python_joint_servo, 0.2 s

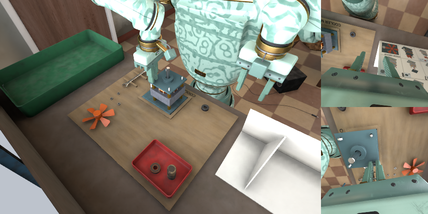R joints 118 20 -96 109 -109 103 -41, 432 -34 952, 0 -1 -100, 99 13 0, 9. L joints 150 66 -114 137 151 -109 103, 352 260 1012, 0 0 -100, -1 100 0, 52. Torso joints 226. Base. Camera 777 321 1375, -47 -44 -76, -66 75 -3
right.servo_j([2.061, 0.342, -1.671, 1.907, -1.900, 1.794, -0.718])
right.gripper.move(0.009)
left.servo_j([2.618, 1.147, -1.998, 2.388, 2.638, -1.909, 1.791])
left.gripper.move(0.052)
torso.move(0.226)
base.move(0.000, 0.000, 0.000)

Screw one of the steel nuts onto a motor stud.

right.servo_j([2.025, 0.344, -1.627, 1.909, -1.952, 1.843, -0.219])
right.gripper.move(0.000)
left.servo_j([2.619, 1.148, -1.998, 2.388, 2.639, -1.910, 1.791])
